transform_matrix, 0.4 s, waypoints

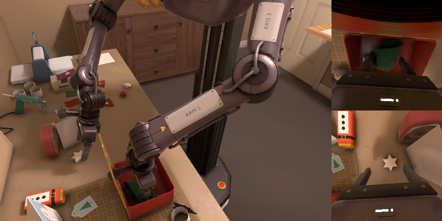R 525 -130 67, 32 -12 -94, -36 -93 0, 94. L 466 135 45, -5 -14 -99, -35 -93 15, 74. Base. Camera 749 505 747, -56 -53 -64, -70 71 2
right matrix: 0.874 -0.364 0.321 0.525 -0.342 -0.931 -0.125 -0.130 0.344 -0.001 -0.939 0.067; gripper: 0.094
left matrix: 0.936 -0.349 -0.050 0.466 -0.352 -0.926 -0.137 0.135 0.002 0.146 -0.989 0.045; gripper: 0.074
base: 0.000 0.000 0.000

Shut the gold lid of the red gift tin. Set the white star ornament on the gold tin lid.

right matrix: 0.874 -0.364 0.321 0.525 -0.342 -0.931 -0.125 -0.130 0.345 -0.001 -0.939 0.067
left matrix: 0.882 -0.471 0.028 0.466 -0.465 -0.877 -0.117 0.135 0.080 0.090 -0.993 0.117; gripper: 0.044
